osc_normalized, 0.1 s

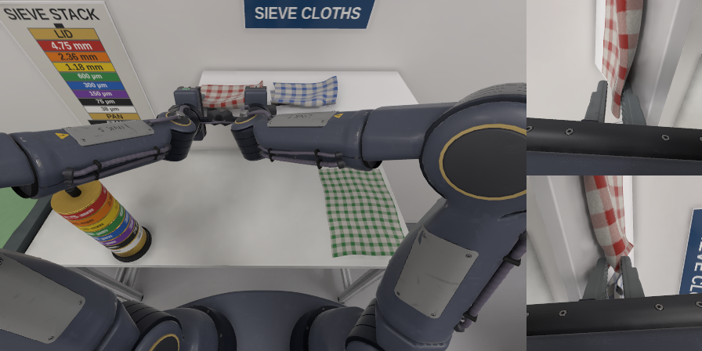R 574 17 382, 94 0 -34, 34 0 94, 16. L 573 163 382, 94 0 -34, -34 0 -94, 16. Base. Head 0 52. Camera 49 1 748, 61 0 -79, 0 -100 0

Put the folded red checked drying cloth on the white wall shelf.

[-0.072, -0.001, 0.028, -0.001, 0.019, -0.002, 0.53, -0.072, -0.004, 0.029, -0.002, 0.018, 0.000, 0.53, 0.000, 0.000, 0.000, 0.000, 0.000]
